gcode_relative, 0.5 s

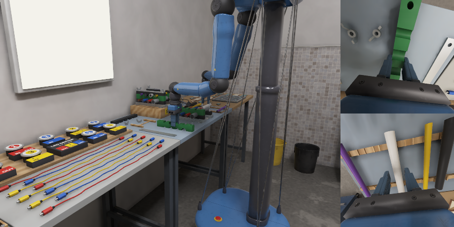R 443 -462 61, 0 0 -100, 100 1 0, 40. L 391 137 31, 0 0 -100, 0 100 0, 30. Base. Camera -359 1423 456, 51 -83 -23, -86 -52 -1

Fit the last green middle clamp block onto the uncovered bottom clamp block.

T2 G91 G1 X3.3 Y-41.7 Z50.7 A0.0 B0.0 C0.0 S0.0
